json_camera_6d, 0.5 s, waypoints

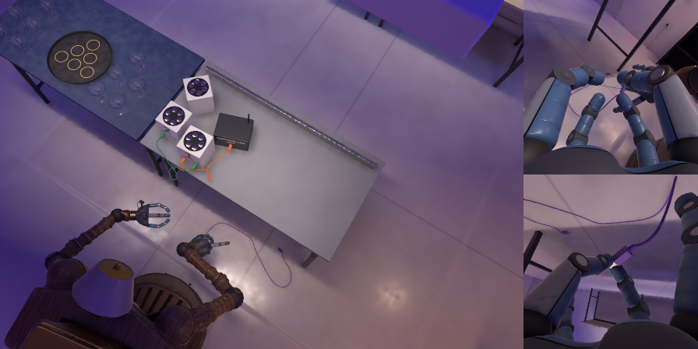R -311 430 2586, 45 3 89, -7 -99 7, 2, tips 0 -8 178, 116 0 177, -1 14 179, -116 0 177. L -565 245 2478, 98 2 21, 21 -11 -97, 34, tips 0 27 179, 27 0 179, 0 -27 179, -26 0 178. Base. Camera 2877, 5 -35 -93
{"right": {"position": [-0.311, 0.430, 2.586], "rotation": [-0.890, 0.096, 0.446, -0.071, -0.995, 0.072], "gripper": 0.002, "thumb": [0.000, -0.008, 0.178], "index": [0.116, 0.000, 0.177], "middle": [-0.001, 0.014, 0.179], "ring": [-0.116, 0.000, 0.177]}, "left": {"position": [-0.565, 0.245, 2.478], "rotation": [-0.003, -0.993, 0.115, 0.209, -0.114, -0.971], "gripper": 0.034, "thumb": [0.000, 0.027, 0.179], "index": [0.027, 0.000, 0.179], "middle": [0.000, -0.027, 0.179], "ring": [-0.026, 0.000, 0.178]}, "base": [0.000, 0.000, 0.000]}

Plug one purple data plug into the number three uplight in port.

{"right": {"position": [-0.364, 0.354, 2.582], "rotation": [-0.850, 0.433, 0.301, -0.485, -0.866, -0.124], "gripper": 0.000, "thumb": [0.000, 0.005, 0.170], "index": [0.116, 0.000, 0.177], "middle": [0.000, -0.009, 0.165], "ring": [-0.116, 0.000, 0.177]}, "left": {"position": [-0.560, 0.246, 2.499], "rotation": [-0.003, -0.993, 0.115, 0.211, -0.113, -0.971], "gripper": 0.035, "thumb": [0.000, 0.027, 0.179], "index": [0.027, 0.000, 0.179], "middle": [0.000, -0.027, 0.179], "ring": [-0.027, 0.000, 0.179]}, "base": [0.000, 0.000, 0.000]}
